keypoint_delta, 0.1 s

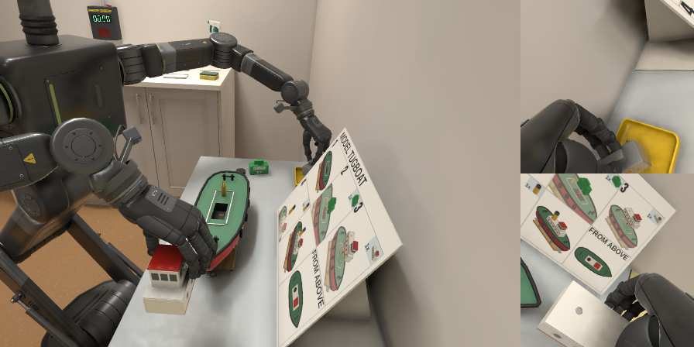R -114 377 385, 0 100 0, 100 0 -5, 51, tips 15 12 124, 20 78 125, 4 78 125, -12 78 122, -27 77 109. L 187 471 936, 0 100 0, -75 0 66, 7, tips 14 -34 125, 24 -56 126, 6 -57 125, -10 -42 56, -22 -42 51. Base. Camera 552, 2 49 87, 100 -3 0

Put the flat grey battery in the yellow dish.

R500500500515500500485500501t501520497i501489498m500494499r500497499l500500500 L499499498505501495494501505t502487496i498508497m500505498r500500500l501501500 B500500500
